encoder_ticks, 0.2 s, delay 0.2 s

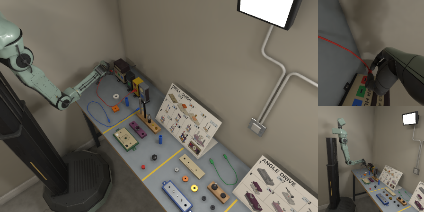R joints -43 8 85 39 -49 -103, 465 479 96, 58 35 -73, -47 88 5, 5, tips 22 38 128, 25 70 131, 8 54 76, -14 52 67. Torso joints 825. Base. Camera 510 -985 1379, 15 62 -77, 97 -23 0
1562,2139,3013,2487,1493,874,5,22,38,128,25,70,131,8,54,76,-14,52,67,825,0,0,2048

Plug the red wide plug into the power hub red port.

1563,2140,3003,2496,1501,863,0,24,48,124,26,60,126,8,54,75,-14,52,66,825,0,0,2048
